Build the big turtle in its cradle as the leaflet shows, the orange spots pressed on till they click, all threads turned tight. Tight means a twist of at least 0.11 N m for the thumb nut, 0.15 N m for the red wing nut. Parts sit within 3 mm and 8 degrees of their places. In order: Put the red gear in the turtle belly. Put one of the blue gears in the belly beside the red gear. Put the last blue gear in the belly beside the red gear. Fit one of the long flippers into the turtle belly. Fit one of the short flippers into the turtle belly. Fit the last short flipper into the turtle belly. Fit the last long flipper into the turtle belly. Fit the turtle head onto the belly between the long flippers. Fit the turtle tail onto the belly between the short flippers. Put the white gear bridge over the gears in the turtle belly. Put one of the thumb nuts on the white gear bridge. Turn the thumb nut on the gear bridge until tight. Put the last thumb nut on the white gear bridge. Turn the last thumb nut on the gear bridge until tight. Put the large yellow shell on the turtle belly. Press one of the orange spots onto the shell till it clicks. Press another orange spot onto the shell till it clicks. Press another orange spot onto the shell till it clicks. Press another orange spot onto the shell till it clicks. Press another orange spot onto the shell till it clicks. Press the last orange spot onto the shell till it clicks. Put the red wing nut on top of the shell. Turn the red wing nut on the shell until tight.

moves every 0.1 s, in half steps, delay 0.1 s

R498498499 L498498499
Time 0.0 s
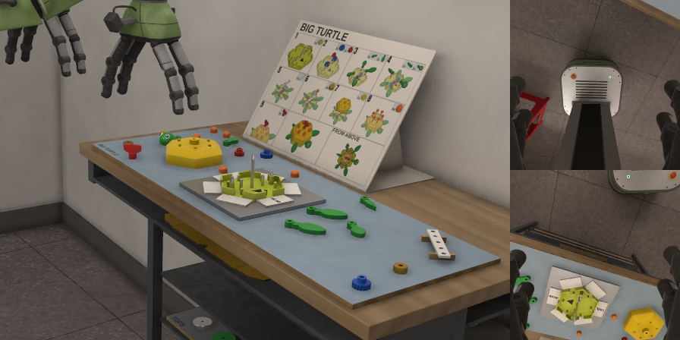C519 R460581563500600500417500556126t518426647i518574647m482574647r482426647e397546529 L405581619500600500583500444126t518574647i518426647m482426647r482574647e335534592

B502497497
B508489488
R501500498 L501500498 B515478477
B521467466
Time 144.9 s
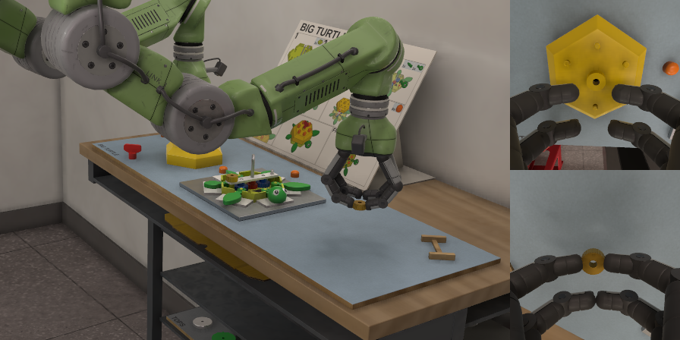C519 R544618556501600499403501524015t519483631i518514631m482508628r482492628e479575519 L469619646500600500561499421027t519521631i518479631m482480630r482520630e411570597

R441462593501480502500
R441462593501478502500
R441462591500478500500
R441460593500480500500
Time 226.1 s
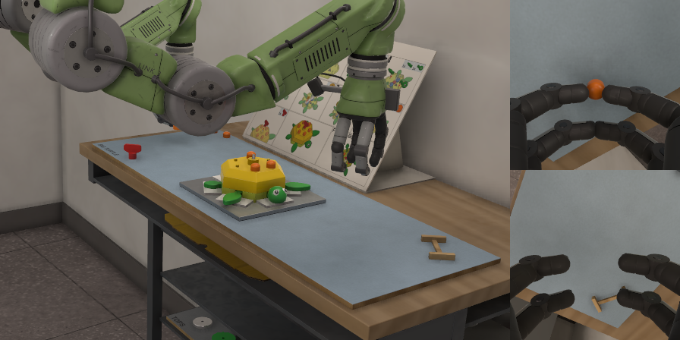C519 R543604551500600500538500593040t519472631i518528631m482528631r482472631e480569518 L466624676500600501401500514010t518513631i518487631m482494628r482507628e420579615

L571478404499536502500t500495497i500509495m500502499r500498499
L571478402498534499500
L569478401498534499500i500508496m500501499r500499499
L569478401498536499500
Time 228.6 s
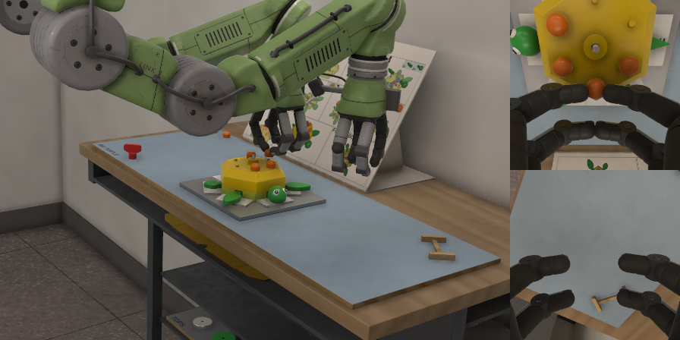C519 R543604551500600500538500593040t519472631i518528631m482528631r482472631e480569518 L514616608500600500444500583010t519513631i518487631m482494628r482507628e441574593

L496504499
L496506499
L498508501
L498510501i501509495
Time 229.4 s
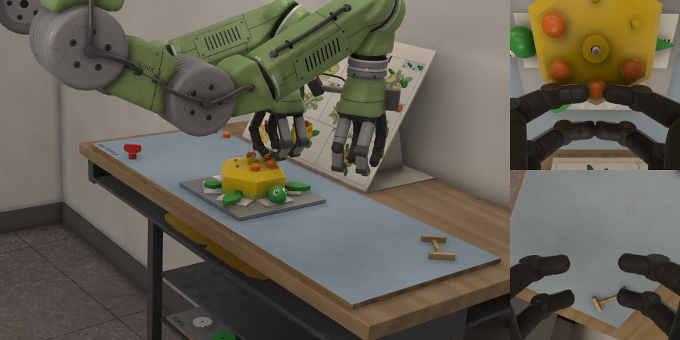C519 R543604551500600500538500593040t519472631i518528631m482528631r482472631e480569518 L514619608500600500444500583011t519514631i518487630m482494628r482507628e440575593

L498518501t500492497i501512494m500506497r500494497
L496516501t500491497i501513495m500506497r500494497
Lt500491496m500506496
hold
hold
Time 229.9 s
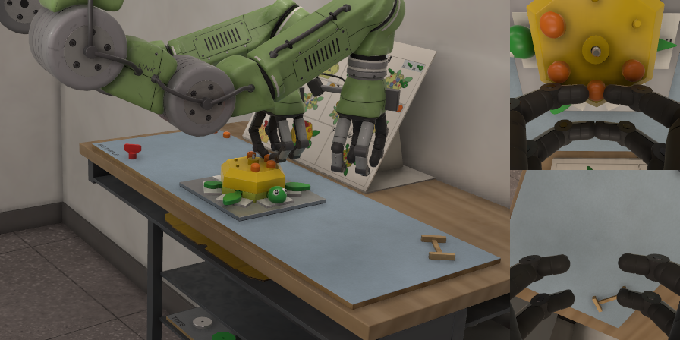C519 R543604551500600500538500593040t519472631i518528631m482528631r482472631e480569518 L514619608500600500444500583011t519514630i518487629m482494628r482507628e440575593

L496508499t500493497i500510496m500505497r500495497
L496500499t500498499i500504499m500502499r500498499
L496496501t500501500i500499500m500499500r500501500
L496492501t500502500
L496478501501502498500t500503500i500498500m500498500r500502500
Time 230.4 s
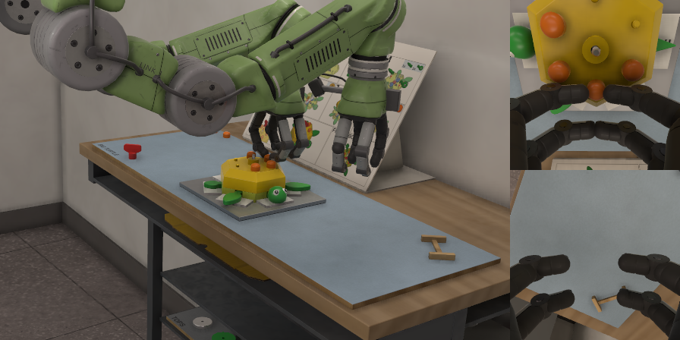C519 R544604551500600500538500593040t519472631i518528631m482528631r482472631e480569518 L514619608500600500444500583011t519514630i518487630m482494628r482507628e440575593

L493464509501510498500t500503500i500497500m500497500r500503500
L486466542500538500500t500505500i500494500m500489501r500510501
L479478575499566502500t500503501i500496501m500489502r500510502
L476494593500578500500
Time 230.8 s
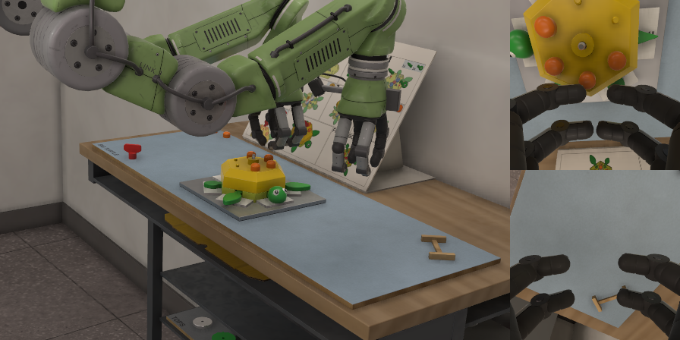C519 R543604551500600500538500593040t519472631i518528631m482528631r482472631e480569518 L513613612501600500455500589018t519518630i518484630m482490629r482511629e440573595

L471508596500582500500r500504501
L469516597502586501500i500499500m500498501
L467518597502586501500
L465518594502584499500
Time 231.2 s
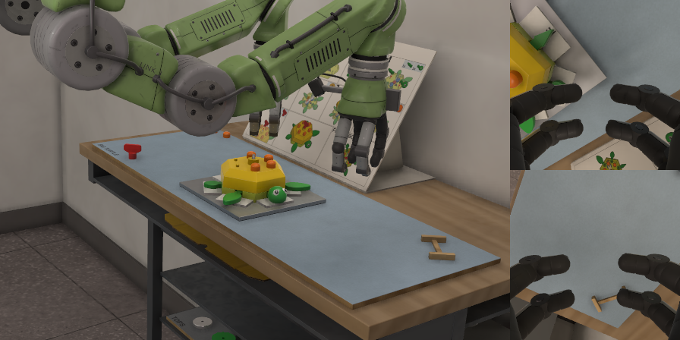C519 R544604551500600500538500593040t519472631i518528631m482528631r482472631e480569518 L507614633500600499516500599023t519520631i518481631m482482630r482518630e438570603

L463518594502584499500
L463520596502584501500r500501500
L462520599502584501500
L459518601502584499500
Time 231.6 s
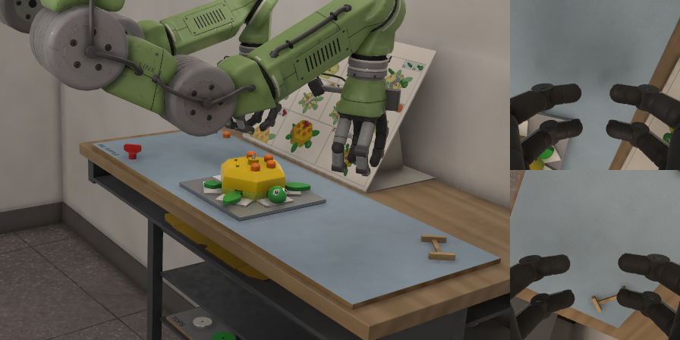C519 R543604551500600500538500593040t519472631i518528631m482528631r482472631e480569518 L500619654500600499571501570023t519520631i518480631m482481631r482519630e436567612

L457518600501582498500
L456518604502584499500
L459518601502580499500
L468512576502560499500
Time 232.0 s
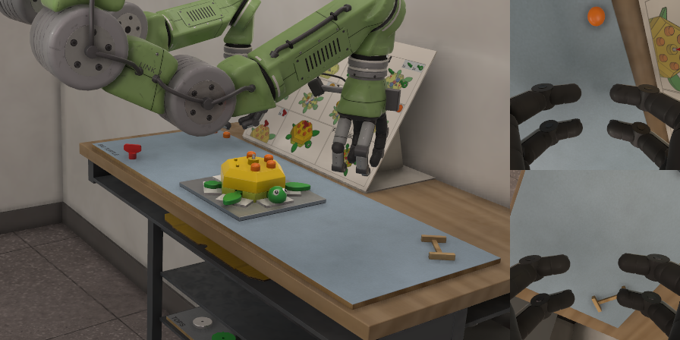C519 R543604551500600500538500593040t519472631i518528631m482528631r482472631e480569518 L490624680500600499600500506023t519520631i518480631m482481631r482520630e436561627

L481506547502538499500
L490502520502520499500
hold
hold
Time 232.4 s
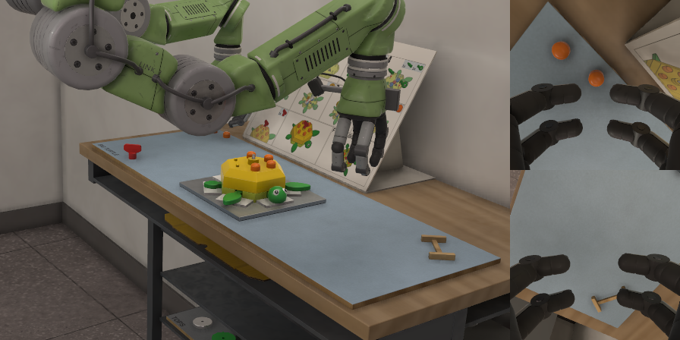C519 R543604552500600500538500593040t519472631i518528631m482528631r482472631e480569518 L487626689500600499598500481023t519520631i518480631m482481631r482520630e435558631

Le505488504
hold
hold
L498498499
